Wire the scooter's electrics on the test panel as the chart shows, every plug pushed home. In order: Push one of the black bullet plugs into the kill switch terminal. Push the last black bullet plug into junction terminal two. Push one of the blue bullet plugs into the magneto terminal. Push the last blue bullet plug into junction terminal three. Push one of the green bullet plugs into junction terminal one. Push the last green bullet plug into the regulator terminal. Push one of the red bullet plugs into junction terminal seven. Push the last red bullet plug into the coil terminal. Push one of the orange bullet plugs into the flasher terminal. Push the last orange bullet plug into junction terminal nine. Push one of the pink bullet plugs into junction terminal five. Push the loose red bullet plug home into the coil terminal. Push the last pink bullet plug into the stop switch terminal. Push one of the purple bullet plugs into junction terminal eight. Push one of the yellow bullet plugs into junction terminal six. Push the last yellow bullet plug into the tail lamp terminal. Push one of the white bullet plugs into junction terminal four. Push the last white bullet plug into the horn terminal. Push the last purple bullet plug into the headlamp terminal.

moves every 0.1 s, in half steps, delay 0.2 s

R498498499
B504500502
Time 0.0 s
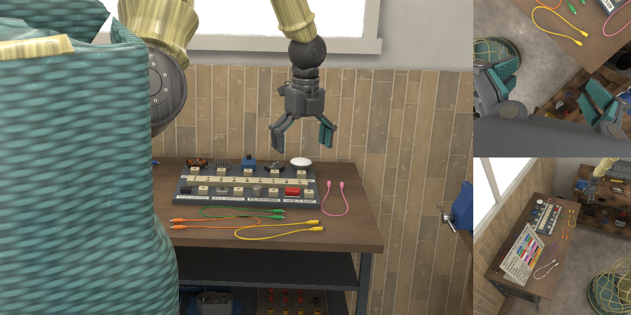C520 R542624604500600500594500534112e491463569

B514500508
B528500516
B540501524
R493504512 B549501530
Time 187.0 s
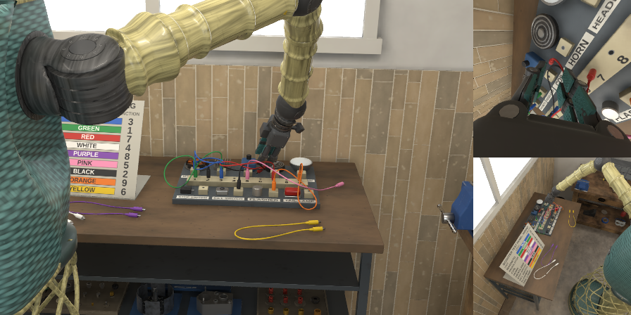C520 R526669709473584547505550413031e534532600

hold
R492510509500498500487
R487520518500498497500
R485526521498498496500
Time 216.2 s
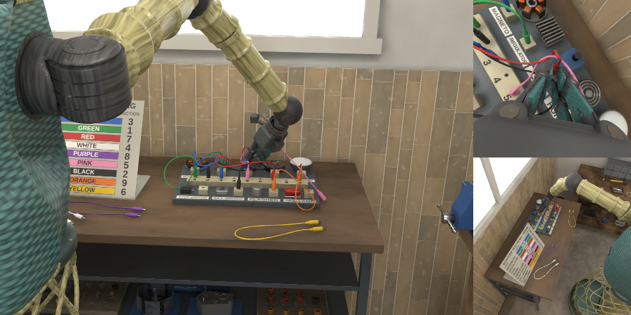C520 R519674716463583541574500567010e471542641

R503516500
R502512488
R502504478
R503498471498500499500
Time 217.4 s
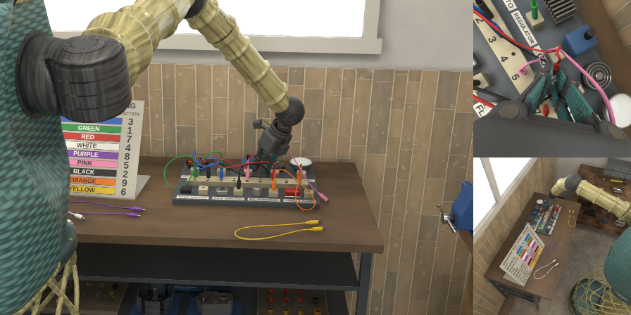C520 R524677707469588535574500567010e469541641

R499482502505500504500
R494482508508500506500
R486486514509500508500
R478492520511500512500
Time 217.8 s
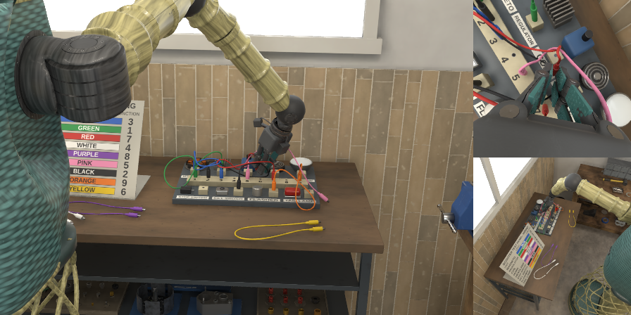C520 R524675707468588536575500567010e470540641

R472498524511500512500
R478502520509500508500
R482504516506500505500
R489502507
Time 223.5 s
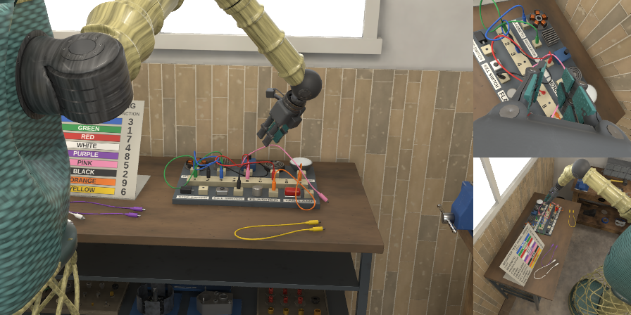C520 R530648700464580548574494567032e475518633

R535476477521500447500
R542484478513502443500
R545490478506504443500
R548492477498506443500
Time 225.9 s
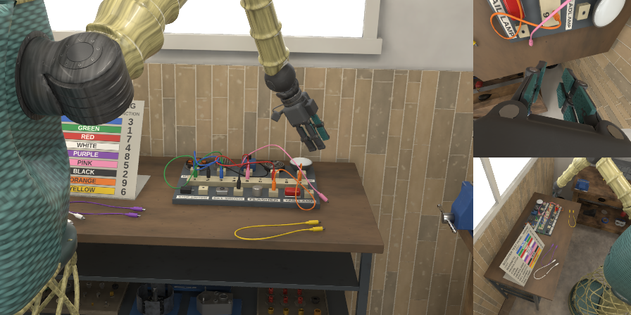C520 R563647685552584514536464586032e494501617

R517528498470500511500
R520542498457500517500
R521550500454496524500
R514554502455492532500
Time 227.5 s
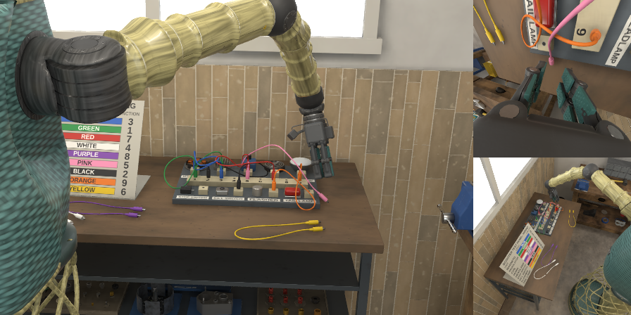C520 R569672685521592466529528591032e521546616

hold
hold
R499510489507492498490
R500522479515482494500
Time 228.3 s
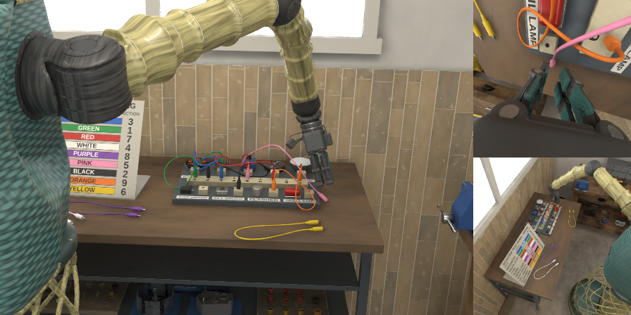C520 R569677681528593478519517597022e523540613

R508528494500500500500
R505518497
R501506498
R498500499
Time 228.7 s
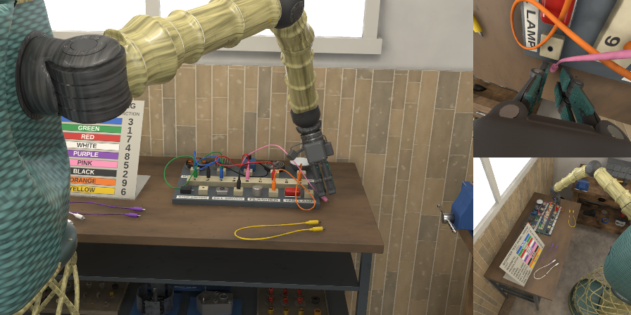C520 R571683679530593481516514598022e525541612

hold
R498498499500500500478
hold
hold
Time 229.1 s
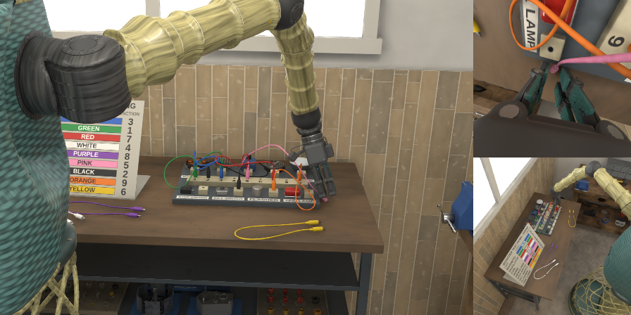C520 R571684679530593481516514598022e525542612

hold
hold
hold
hold
hold
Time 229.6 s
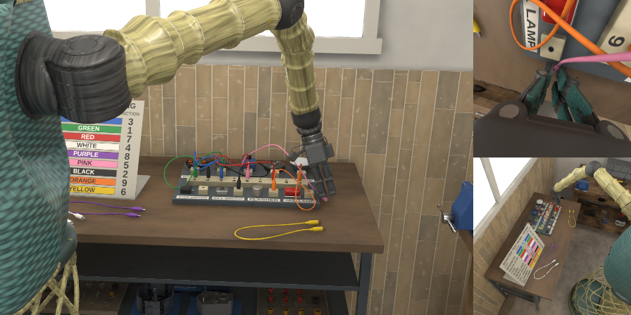C520 R571683679530594481516514598010e525542612

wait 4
R498472499
R498440499503500500500
R496406499509502502500
R491384498516504506500e527406439
R476380501529508509500e542400413
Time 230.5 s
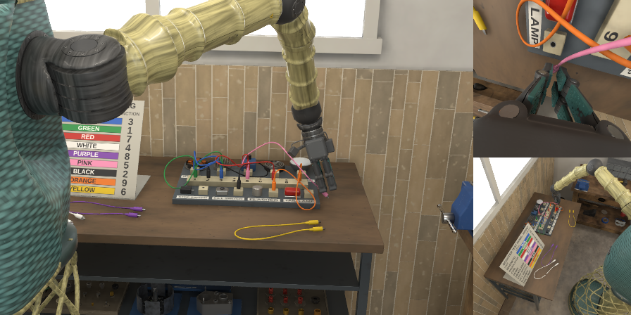C520 R571678679530594482516513598010e525537610

R455390504538512514500e541402401
R429408511543516518500e526412412
R406422518543518520500
R391438524538520524500
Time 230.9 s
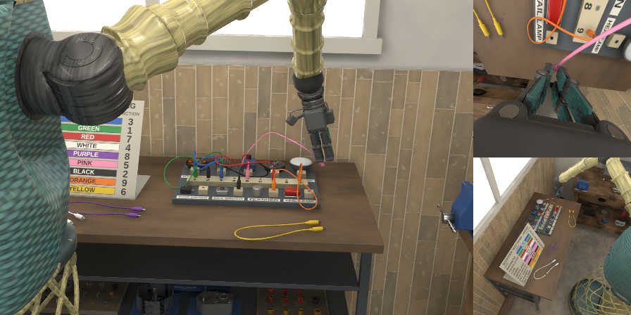C520 R566654679524597501521494598010e532515594

R382448526535522527500
R382458526531524526500
R382460526528524526500
R379460526524524528500
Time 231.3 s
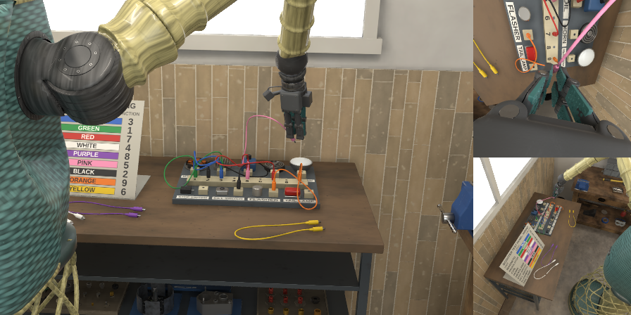C520 R544639684511596528538470588010e531500583

R377462525521526528500
R377468522517528527500
R378480515512528526500
R379502498509526526500
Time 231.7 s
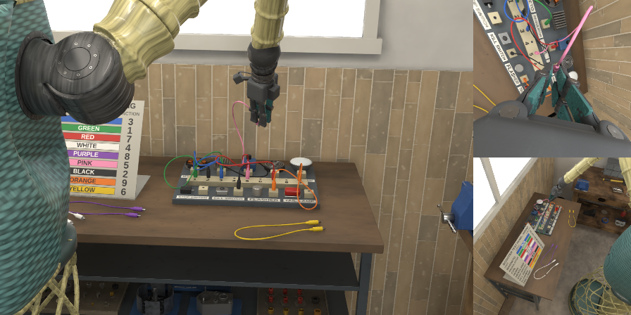C520 R518631690500590544560465572010e519488586

R389526477507526526500
R417550456504526524500
R446568447500524521500
R464576446497522519500e469530550
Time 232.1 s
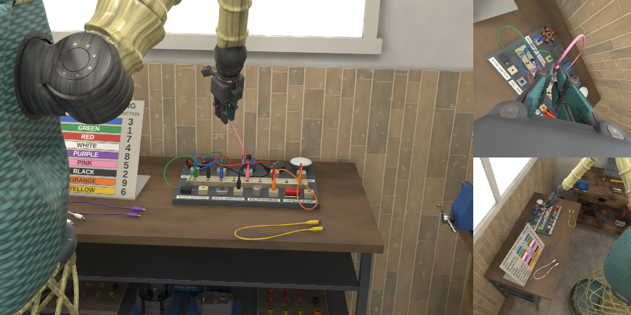C520 R492631690493585552580473554010e499480596

R474578453496522517500e481538547
R480574465496520515500e494546542
R485572474495518512500e502550538
R490566484494516510500
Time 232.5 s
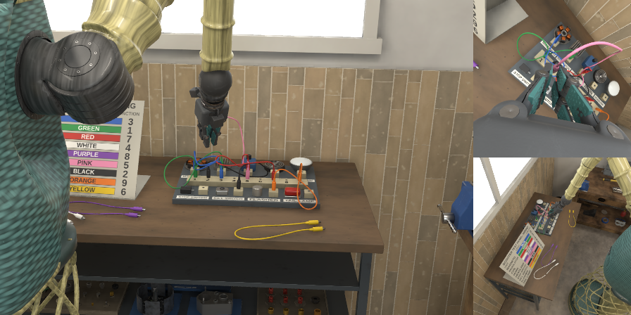C520 R483646679490584553591486539010e490485607

R495562491494514510500
R498558496495512509500
R498552499495512506500
R498544499496508505500
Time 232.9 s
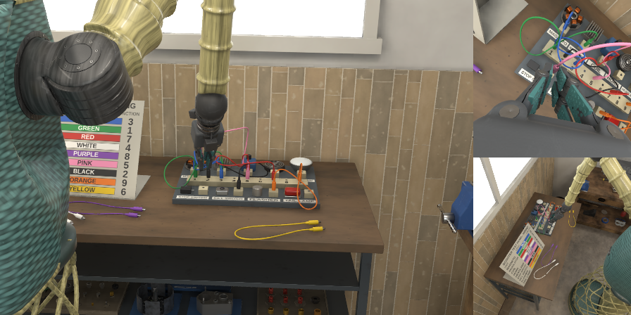C520 R481661675489586551596496528010e492496614

R497536500499506502500
R498522499
hold
hold
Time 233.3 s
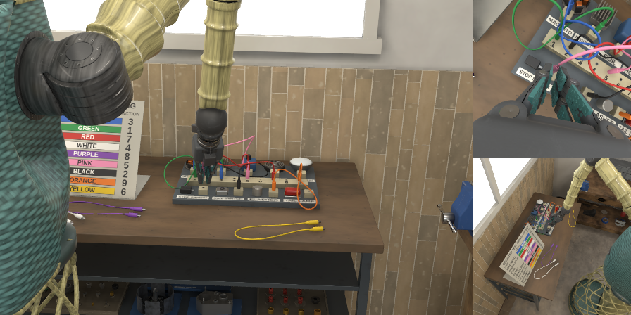C520 R481671675489586549598500521010e493505619

R500498500
hold
hold
hold
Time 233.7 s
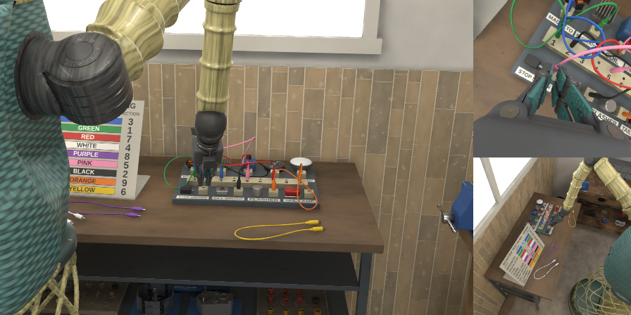C520 R481673675490586549598500521010e493506620

R500500500
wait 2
R502510501
R503520500
R503520500
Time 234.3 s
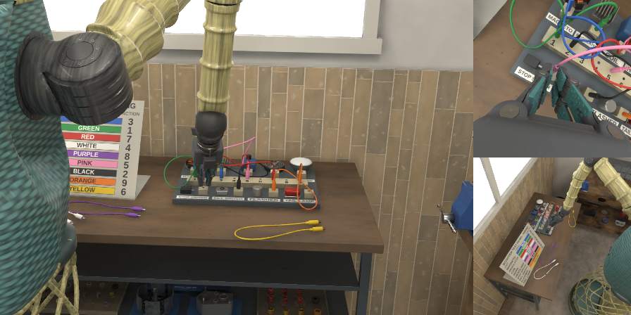C520 R481673675490586549598500521010e493506620

R500514500
R498512499
R498514499
R498516499
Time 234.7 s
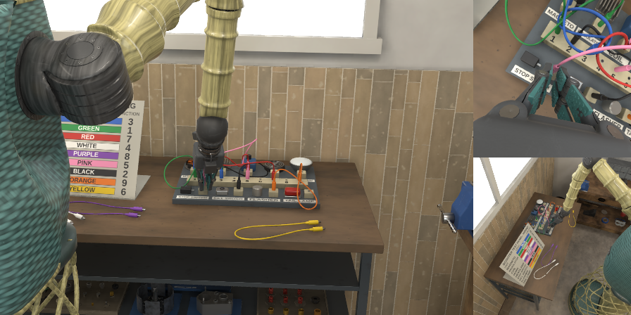C520 R481676675490586549598500521010e494509621

R500518500497500500500
R500520500
R500520500
hold
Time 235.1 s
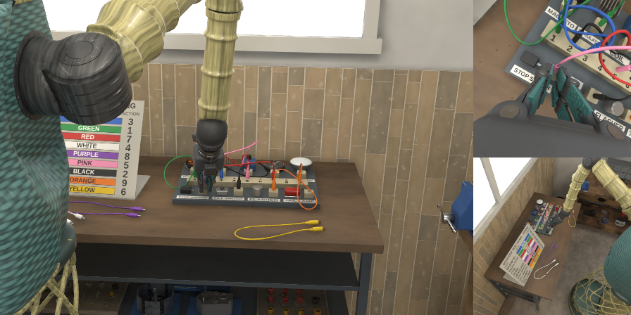C520 R481678675490586551598500521011e494511622

hold
hold
R500508500
R500502500494500501515
hold
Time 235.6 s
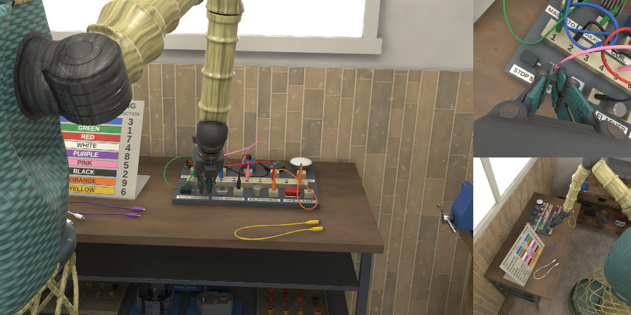C520 R481679675489585551598500521010e495512622

hold
hold
hold
R498498499
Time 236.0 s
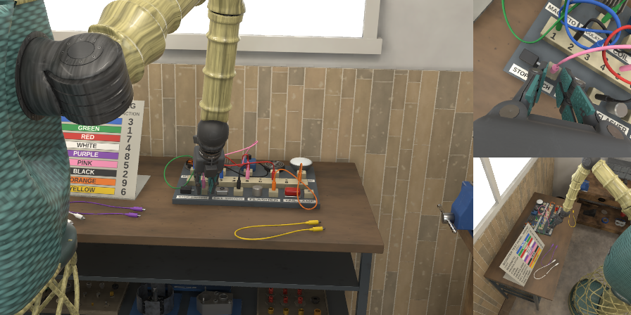C520 R481679675489586549598501521026e495512622

hold
hold
hold
R501476490
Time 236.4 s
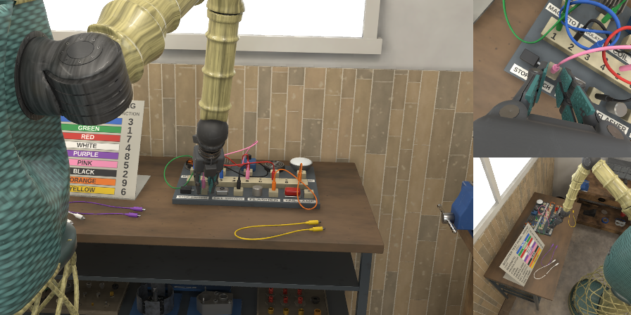C520 R481679675489587549598501521026e495511622

R501450480497498497500
R485432472486484491500
R466432469473468485506
R444444474465462479500
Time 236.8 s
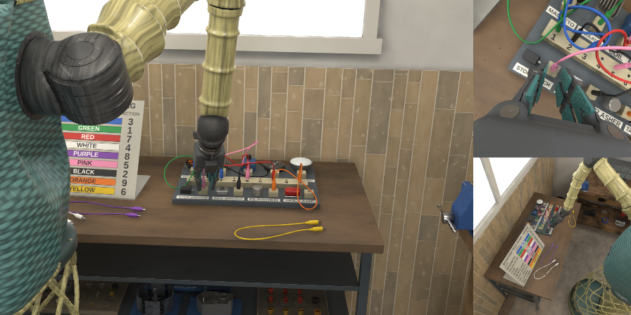C520 R482674673489587548598500521026e494506619

R429464479464460475500
R419480484466460472500
R417488488469460469500
R418492489470464464500e341492531
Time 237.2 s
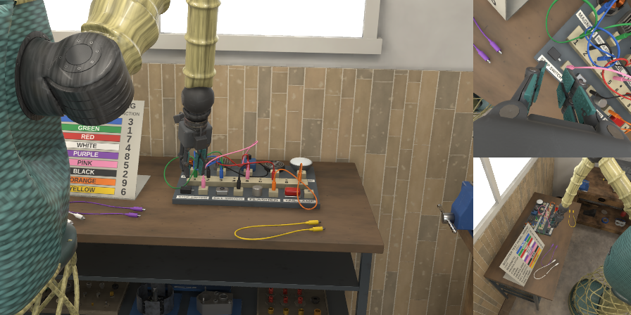C520 R471662667493596525588494546032e479491617

R419498487471466463500e345506527
R422502487472466461500e344518521
R425504487472466458500e347528515
R430508483473470457500e373538514
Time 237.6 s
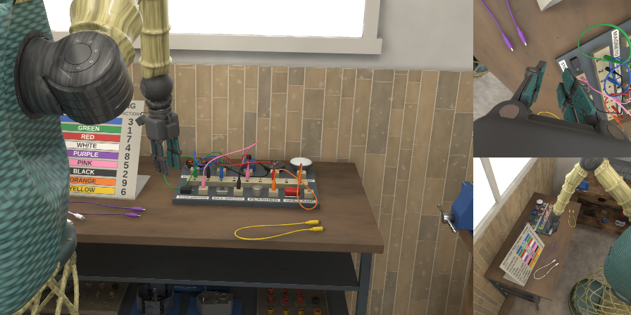C520 R454660665514599504570488570032e447489623

R432512482473472457500e414550519
R438516484472474456500e443564528
R442520491473476454500e459580536
R444528498474478453500e468600544
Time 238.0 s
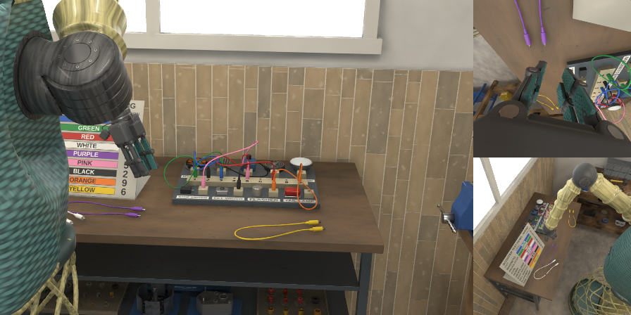C520 R438661662544589491547485587032e421497627

R449534502474480453500e476620548
R459544505473480451500e483640548
R471550504474484453500e491650545
R483550502481488463500e501628533
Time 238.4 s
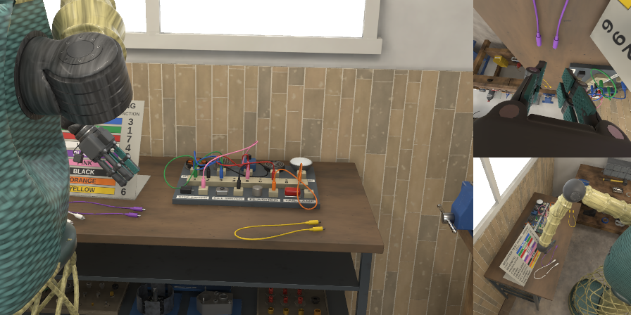C520 R426667661574566485527491596032e414517636

R494544501490492478500e509594521
R500526497495496491500e507554511
hold
hold
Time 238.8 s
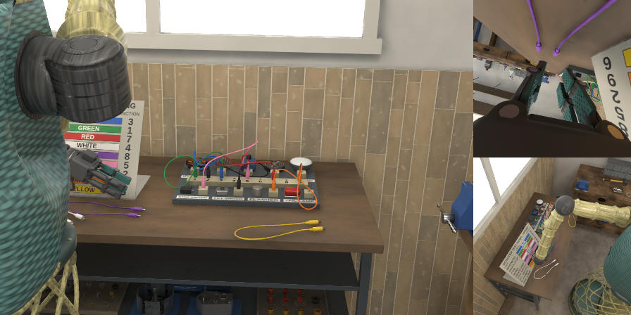C520 R422677662589542484517500598032e414544643

hold
R518510497500502500500e532516509
R534518494e561528514
R542522493500504500500e571536515
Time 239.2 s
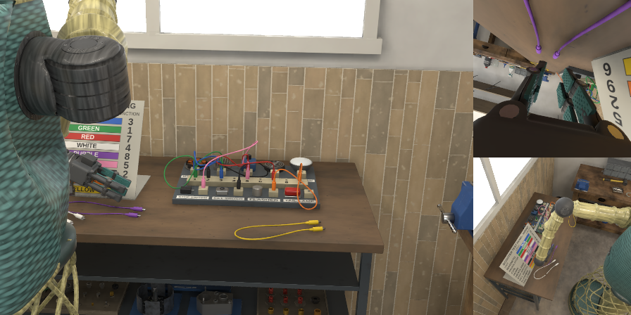C520 R422678662590541485517500599032e414546643

R539522494500504500490e566534511
R526524493e542528506
R514524496e516522503
R506520499e499518502
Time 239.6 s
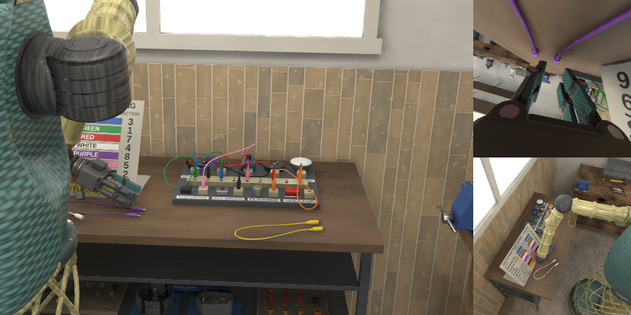C520 R430682661589541482519500598031e428552646

R502512501e502512501
hold
R500502497
hold
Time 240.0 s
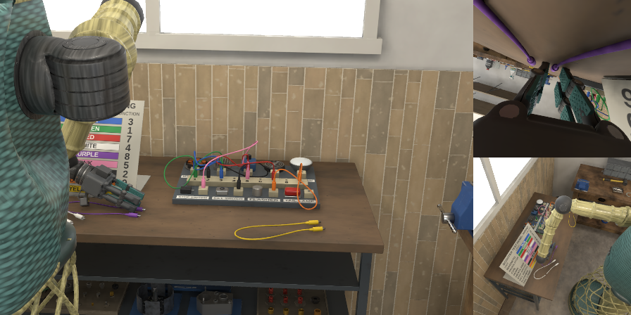C520 R432686660590541482519500598022e430556647

R501502498500500500478
hold
R500502497
hold
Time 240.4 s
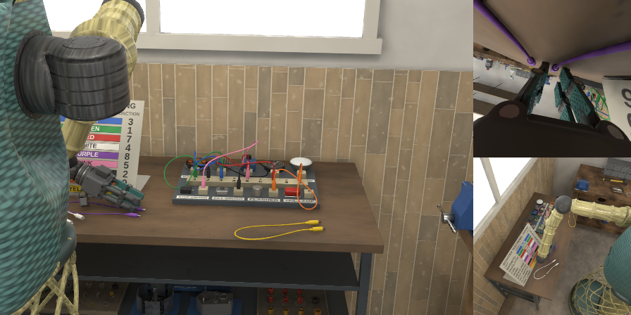C520 R432686660590541483519500598019e430556647

hold
hold
R498476499
R498446499500500500500
R500410500510502498500e508416491
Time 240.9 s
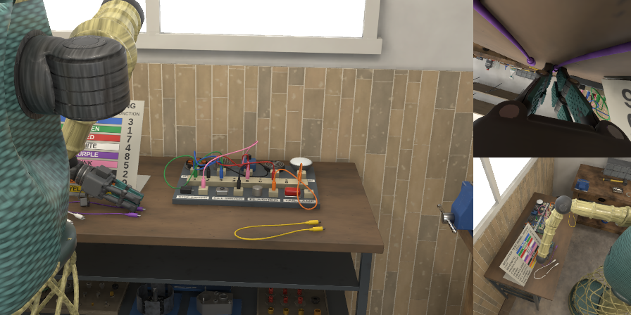C520 R432686660590540483519500598011e430556647

R506390499519504495500e510398485
R524390502535508493500e510392479
R545406506549512489500e511404478
R571430512553512490500e518422479
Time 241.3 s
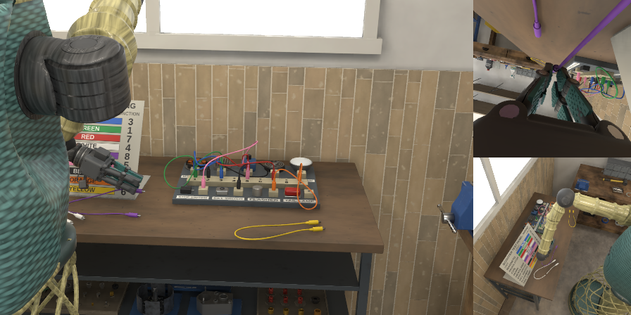C520 R432669660590541485520492598011e431539645

R591454519555510494500e529436480
R605474520557508498500e540450484
R610486521556506502500e548460486
R610494521556506508500e557464485
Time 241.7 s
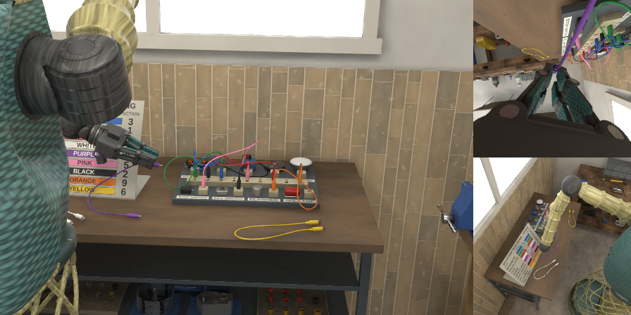C520 R447653663592539494525454585011e436521640

R613498521555506512500e567466483
R615500521554504517500e583466478
R620500522553504521500e598466473
R620500522549502528500e617464463
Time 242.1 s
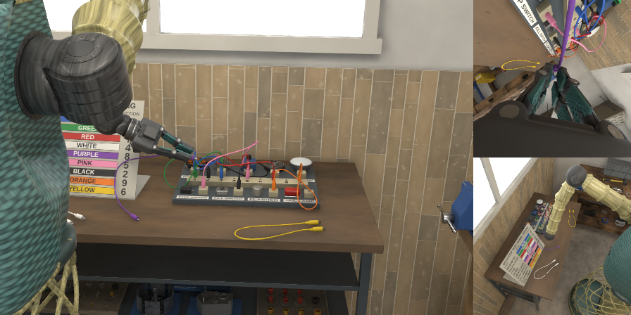C520 R471652667590543506532425558011e448513636

R617498522547502531500e632466451
R611496523541502535500e641470441
R609496526536502538500e630470434
R603496529531500541500e627474426
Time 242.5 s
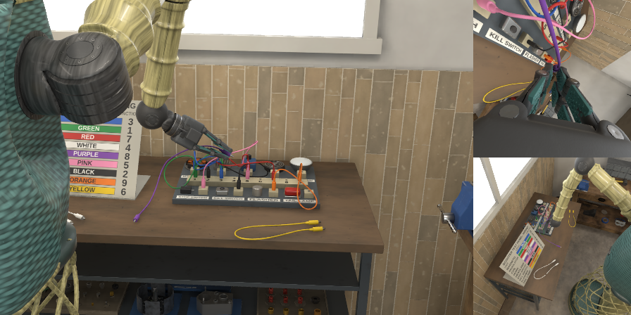C520 R497652672581554522549417526010e473506628

R597496534528500542500e600474430
R592494540524502543500e585478433
R585494548518502547500e596494429
R574502549514502546500e599512434
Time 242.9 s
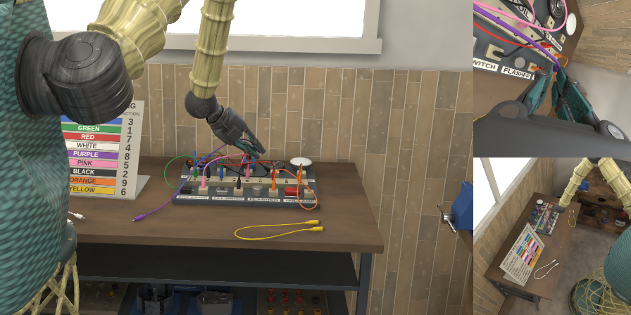C520 R520651678564568536572430506011e498500614

R564514545510502545500e578524453
R549528538505500541500e549532479
R532540530503500537500e524534502
R517544517501502533500e499530523
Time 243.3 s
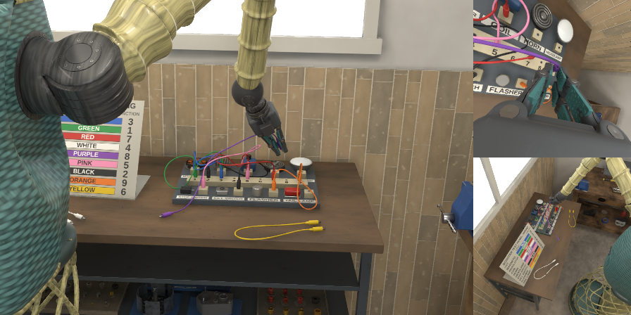C520 R537652687539582542591458497011e515502602

R506544508500502531500e470524542
R505544504498502527500e440524562
R503544503498502524500e425528571
R500542503496500520500e436536564
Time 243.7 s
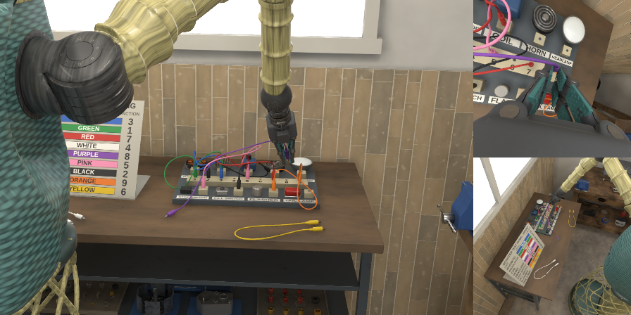C520 R542662691517589542598483495010e515508606

R500536503498500514500e464538543
R501526498498500509500e486528523
R501512498e501514506
Re502504501
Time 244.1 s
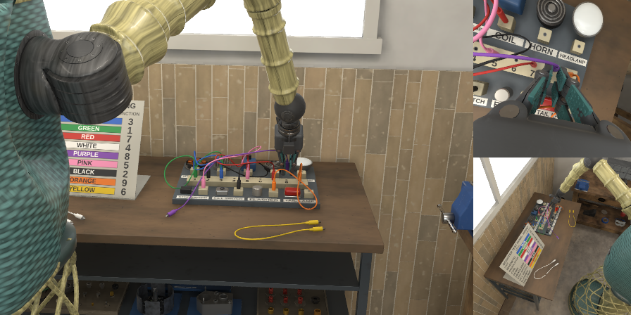C520 R543671692504591541600498495010e502515620

hold
hold
hold
hold
